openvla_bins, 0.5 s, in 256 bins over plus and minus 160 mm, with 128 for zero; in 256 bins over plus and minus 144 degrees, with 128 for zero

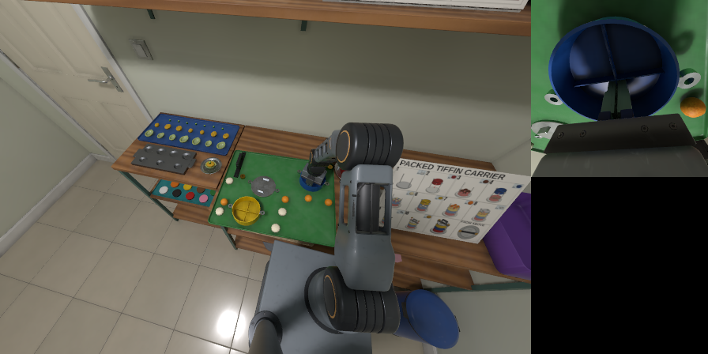R 216 29 856, 1 56 83, 86 42 -29, 1. Base. Head 14 55. Camera 744, 0 -57 -82

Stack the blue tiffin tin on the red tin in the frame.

154 87 85 128 126 125 0 128 128 128 128 128
